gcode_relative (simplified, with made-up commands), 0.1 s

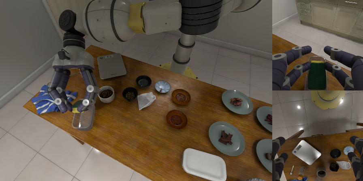R 549 158 993, 0 0 -100, -55 83 0, 202, tips 29 -117 235, 29 116 235, -29 116 235, -29 -116 235. L 976 478 851, 31 77 -56, 93 -37 0, 37, tips 29 32 235, 29 -31 234, -29 -32 235, -29 32 234. Camera 858 831 1342, -23 -54 -81, -92 40 -1

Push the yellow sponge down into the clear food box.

T2 G91 G1 X0.1 Y-0.4 Z-8.1 A0.0 B0.0 C0.0 S37.2
